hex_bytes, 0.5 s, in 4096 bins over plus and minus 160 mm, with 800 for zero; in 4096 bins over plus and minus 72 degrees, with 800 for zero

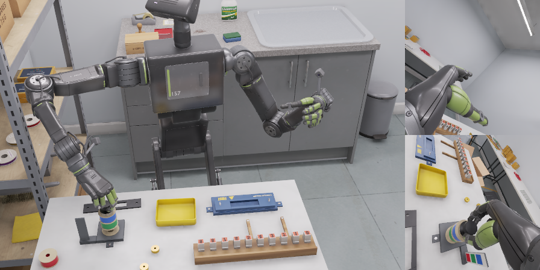R -344 1040 1093, 0 100 0, 84 0 -54, 28, tips 17 26 124, 24 69 125, 6 68 125, -10 40 64, -21 39 58. L 274 795 1252, -90 -9 -42, -43 29 85, 96, tips 15 12 123, 21 -106 124, 4 -106 125, -13 -107 122, -28 -104 102. Base. Camera 2023, -2 58 82, 100 3 0

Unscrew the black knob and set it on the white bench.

7F980280480F7F82D9E0D7FA8A979B7F67937D87FE7A27D98027FD7D78028027E07FC7FB7FF800800800000800800800800800800800800800800800800800800800800800800
